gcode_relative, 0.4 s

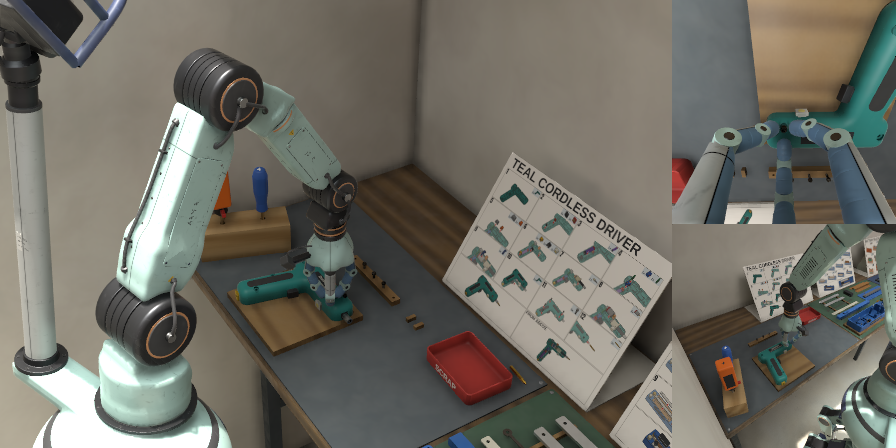R 364 -48 64, 0 1 -100, 78 63 1, 15, tips 0 -15 146, 14 8 147, -13 8 147. Base. Camera -714 -932 1263, 63 50 -59, 63 -78 0

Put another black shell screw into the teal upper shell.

G91 G1 X1.5 Y0.5 Z10.3 A0.0 B0.0 C0.0 S14.7
